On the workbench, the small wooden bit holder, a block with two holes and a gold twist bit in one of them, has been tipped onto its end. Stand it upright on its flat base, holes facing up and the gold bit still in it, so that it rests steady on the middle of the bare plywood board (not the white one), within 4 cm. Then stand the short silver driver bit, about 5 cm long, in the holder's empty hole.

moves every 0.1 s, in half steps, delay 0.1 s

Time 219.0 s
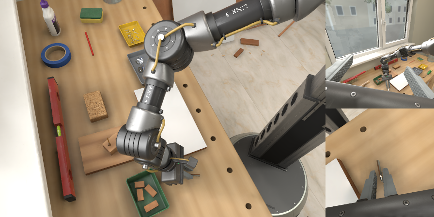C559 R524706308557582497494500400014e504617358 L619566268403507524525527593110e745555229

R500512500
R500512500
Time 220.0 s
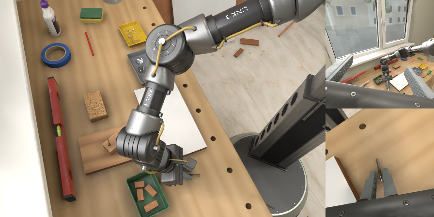C559 R524708308558582497494500400014e505618357 L619566268403507524525527593110e745555229

R500500500500500500486
R500500500
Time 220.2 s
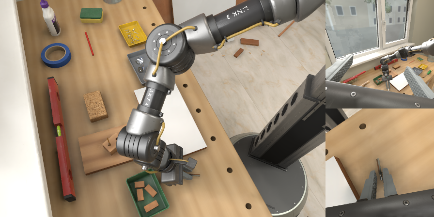C559 R524708308557582497494500400014e505618357 L619566268403507524525527593110e745555229

hold
hold
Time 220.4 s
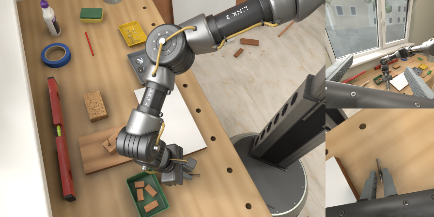C559 R524708308557582497494500400005e505618357 L619566268403507524525527593110e745555229

hold
hold
hold
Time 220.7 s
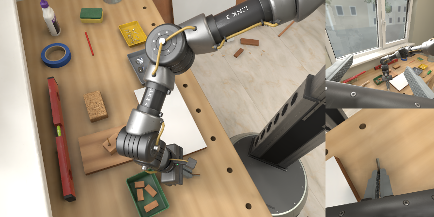C559 R524708308557582497494500400005e505618357 L619566268403507524525527593110e745555229

hold
R503484505
R506466509500500502500
R503446517496498507500
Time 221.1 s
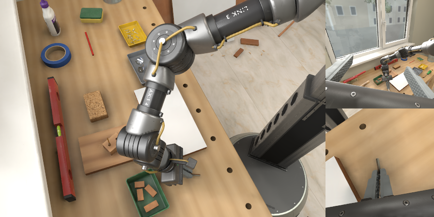C559 R524707308558582497494500400005e505618358 L619566268403507524525527593110e745555229

R493438525493494517500
R462446535487486536500
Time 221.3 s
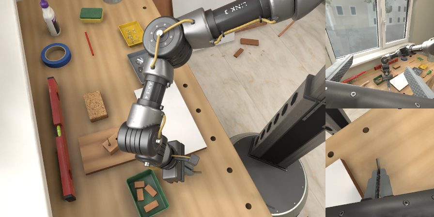C559 R525703310556583497495500400005e503615362 L619566268403507524525527593110e745555229

R434464544483478554500
R414476544479474565500
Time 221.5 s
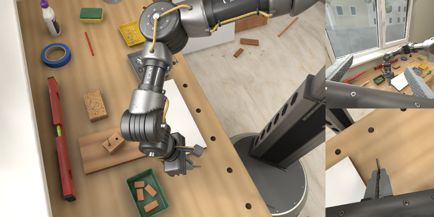C559 R522697313547588495499495400005e501610370 L619566268403507524525527593110e745555229

R408478545478474569500
R408478543476474569500
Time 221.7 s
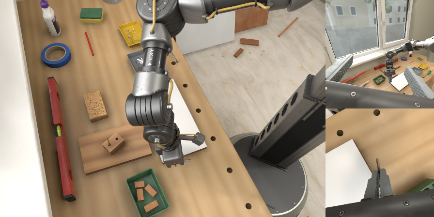C559 R514695317528596493509490401005e499604378 L619566268403507524525527593110e745555229

R406474543476474571500
R408474543476474571500
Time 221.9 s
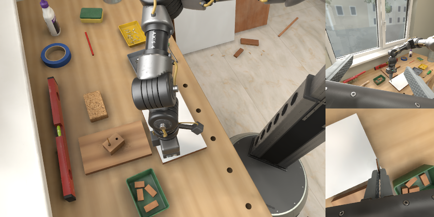C559 R503692322501599485524485404005e499595390 L619566268403507524525527593110e745555229

R410472542476474569500
R417472539477476563500
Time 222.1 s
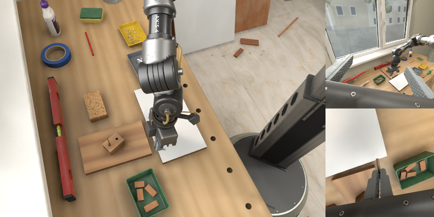C559 R496690325485597479532485407005e499592394 L619566268403507524525527593110e745555229

R426472534481478557500
R430474533481480555500
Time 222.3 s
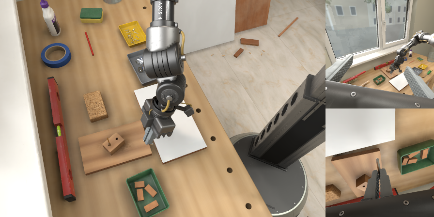C559 R486687330463587468545487412005e501583402 L619566268403507524525527593110e745555229

R431476531481480555500
R429476531481480553500
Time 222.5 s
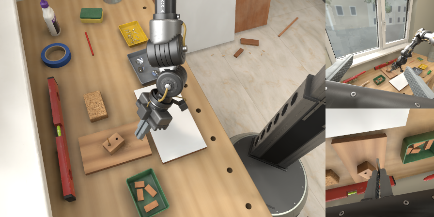C559 R480684333451578460553491416005e502581404 L619566268403507524525527593110e745555229

R435490522485484546500
R444512507489488535500
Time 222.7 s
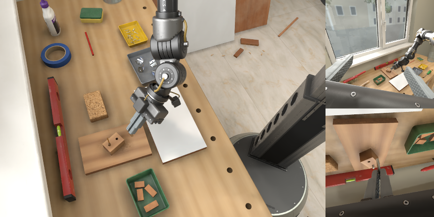C559 R475682335444569455558494419005e502581404 L619566268403507524525527593110e745555229

R460528494494494519500
R474532489
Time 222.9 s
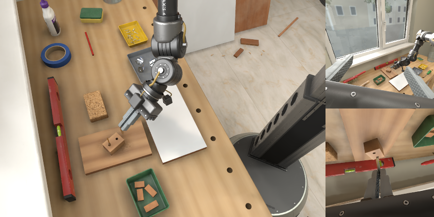C559 R469683337438560450562499422005e502586404 L619566268403507524525527593110e745555229

R487522491
hold
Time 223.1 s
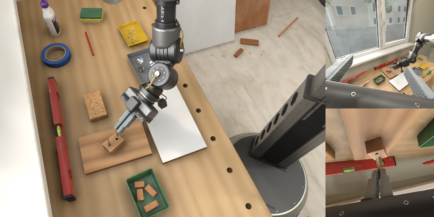C559 R466686336436558449563500422005e502590403 L619566268403507524525527593110e745555229

hold
hold
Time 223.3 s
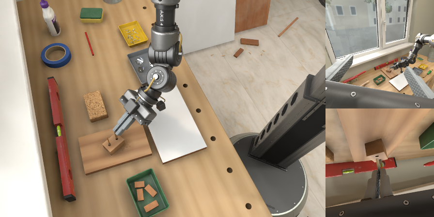C559 R466687335436558449563500422005e502592403 L619566268403507524525527593110e745555229

hold
hold
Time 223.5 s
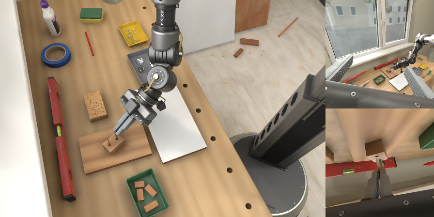C559 R466687335436558449563500422005e502592403 L619566268403507524525527593110e745555229

R498502498
R498506498
